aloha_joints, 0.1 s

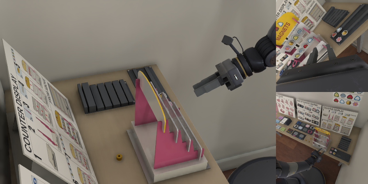R joints 11 33 129 -13 -41 30, 494 -50 121, 85 -2 -52, -24 -90 -37, 32. Torso joints 495. Base. Camera 827 705 788, -15 -75 -65, -98 18 3
[0.191, 0.579, 2.254, -0.225, -0.721, 0.524, 0.29, 0.495, 0.000, 0.000, 0.000]

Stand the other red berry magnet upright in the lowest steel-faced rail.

[0.193, 0.513, 2.212, -0.191, -0.482, 0.208, 0.31, 0.495, 0.000, 0.000, 0.000]
